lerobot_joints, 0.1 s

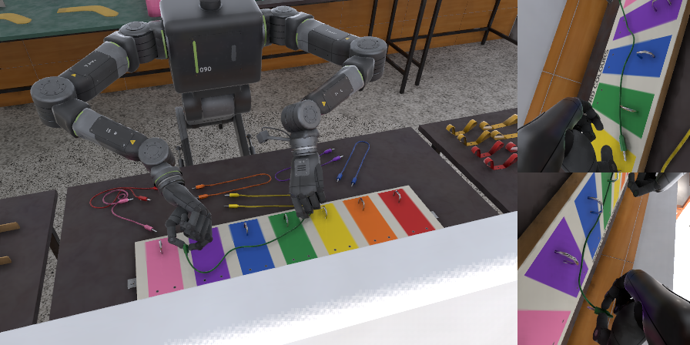R joints 94 43 -98 92 21 -35 4, 704 -193 89, 78 -37 -50, 42 91 0, 0, tips 17 34 107, 19 55 108, 7 44 66, -10 41 60, -21 41 54. L joints 99 29 -96 88 56 -63 32, 633 110 58, 14 31 -94, -86 51 4, 13, tips 17 -27 107, 17 -67 108, 6 -43 74, -10 -40 66, -21 -39 60. Torso joints 192. Base. Camera 1253 -177 748, -74 19 -65, 26 96 -1
{"right_j1.pos": 94.0, "right_j2.pos": 43.0, "right_j3.pos": -98.1, "right_j4.pos": 92.3, "right_j5.pos": 21.4, "right_j6.pos": -34.7, "right_j7.pos": 4.0, "right_grip.pos": 0, "right_thumb_x.pos": 17.5, "right_thumb_y.pos": 34.1, "right_thumb_z.pos": 106.6, "right_index_x.pos": 18.6, "right_index_y.pos": 55.1, "right_index_z.pos": 108.1, "right_middle_x.pos": 6.5, "right_middle_y.pos": 43.8, "right_middle_z.pos": 66.5, "right_ring_x.pos": -9.7, "right_ring_y.pos": 41.0, "right_ring_z.pos": 59.5, "right_little_x.pos": -21.3, "right_little_y.pos": 40.5, "right_little_z.pos": 54.1, "left_j1.pos": 99.0, "left_j2.pos": 28.7, "left_j3.pos": -96.1, "left_j4.pos": 87.9, "left_j5.pos": 55.7, "left_j6.pos": -63.2, "left_j7.pos": 32.0, "left_grip.pos": 14, "left_thumb_x.pos": 17.1, "left_thumb_y.pos": -27.0, "left_thumb_z.pos": 106.7, "left_index_x.pos": 17.5, "left_index_y.pos": -67.1, "left_index_z.pos": 107.8, "left_middle_x.pos": 6.3, "left_middle_y.pos": -43.3, "left_middle_z.pos": 74.0, "left_ring_x.pos": -10.1, "left_ring_y.pos": -40.1, "left_ring_z.pos": 66.1, "left_little_x.pos": -21.5, "left_little_y.pos": -39.5, "left_little_z.pos": 59.8, "t1.pos": 191.7, "forward.pos": 0.0, "left.pos": 0.0, "turn_left.pos": 0.0}

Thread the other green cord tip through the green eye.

{"right_j1.pos": 94.0, "right_j2.pos": 43.0, "right_j3.pos": -98.2, "right_j4.pos": 92.3, "right_j5.pos": 21.4, "right_j6.pos": -34.6, "right_j7.pos": 4.0, "right_grip.pos": 0, "right_thumb_x.pos": 17.7, "right_thumb_y.pos": 36.2, "right_thumb_z.pos": 105.1, "right_index_x.pos": 19.1, "right_index_y.pos": 51.0, "right_index_z.pos": 105.5, "right_middle_x.pos": 6.5, "right_middle_y.pos": 43.8, "right_middle_z.pos": 67.0, "right_ring_x.pos": -9.8, "right_ring_y.pos": 41.2, "right_ring_z.pos": 59.2, "right_little_x.pos": -20.9, "right_little_y.pos": 40.5, "right_little_z.pos": 54.1, "left_j1.pos": 99.2, "left_j2.pos": 24.9, "left_j3.pos": -96.5, "left_j4.pos": 85.9, "left_j5.pos": 53.0, "left_j6.pos": -71.5, "left_j7.pos": 41.9, "left_grip.pos": 14, "left_thumb_x.pos": 17.1, "left_thumb_y.pos": -26.9, "left_thumb_z.pos": 106.7, "left_index_x.pos": 17.4, "left_index_y.pos": -67.2, "left_index_z.pos": 107.9, "left_middle_x.pos": 6.3, "left_middle_y.pos": -43.5, "left_middle_z.pos": 73.5, "left_ring_x.pos": -10.2, "left_ring_y.pos": -40.2, "left_ring_z.pos": 65.8, "left_little_x.pos": -21.0, "left_little_y.pos": -39.7, "left_little_z.pos": 59.5, "t1.pos": 191.8, "forward.pos": 0.0, "left.pos": 0.1, "turn_left.pos": 0.0}
